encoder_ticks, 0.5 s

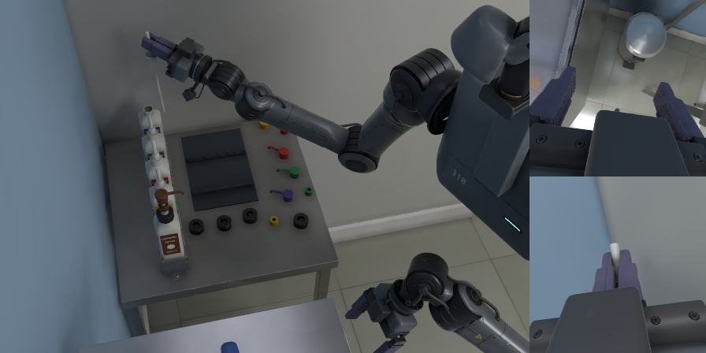R joints -2 17 52 106 10 -16 10, 359 -802 1192, 49 -84 24, -86 -51 -3, 7. L joints 12 19 -57 132 -1 -100 45, 349 -3 976, 47 -15 -87, -30 -96 0, 94. Torso joints 477. Base. Camera 864 371 2243, -36 -51 -78, -81 58 0
2022,2243,2644,3250,2156,1869,2157,7,2183,2259,1396,3546,2038,910,2555,94,477,0,0,2048

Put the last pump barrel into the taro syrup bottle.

2060,2284,2623,3167,2164,1940,2141,0,2183,2259,1397,3545,2038,910,2554,94,477,0,0,2048
